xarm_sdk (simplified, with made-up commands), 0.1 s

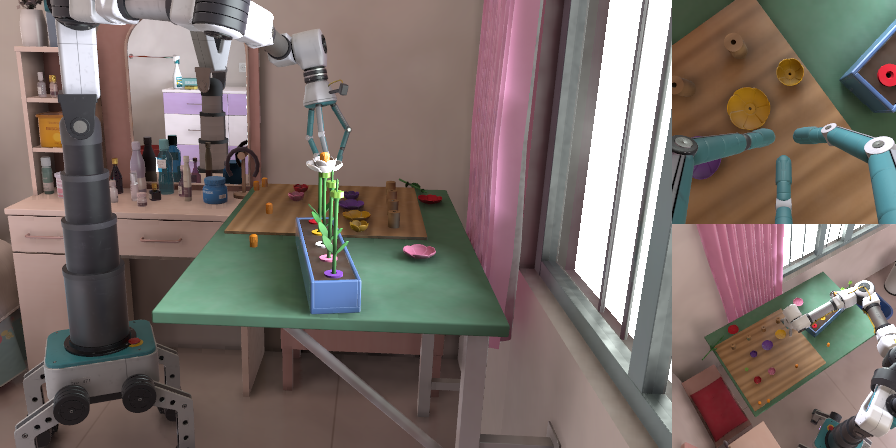R 587 -313 946, 12 -23 -97, -99 0 -12, 21, tips 0 -17 200, 15 8 200, -15 8 199. Base. Camera 22 -1792 1253, 35 89 -28, 93 -36 2
arm.set_servo_cartesian([586.9, -312.5, 945.6, -172.9, -12.9, -91.5])
arm.set_gripper_position(101)
arm.move_thumb(0.0, -16.7, 199.6)
arm.move_index(15.0, 8.1, 199.7)
arm.move_middle(-14.6, 8.1, 199.3)
base.move(0.0, 0.0, 0.0)

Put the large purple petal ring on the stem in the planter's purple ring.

arm.set_servo_cartesian([619.4, -243.1, 904.3, -165.9, -19.1, -79.1])
arm.set_gripper_position(103)
arm.move_thumb(0.0, -16.7, 199.7)
arm.move_index(15.3, 8.2, 199.8)
arm.move_middle(-14.7, 8.2, 199.4)
base.move(0.0, -0.1, 0.0)
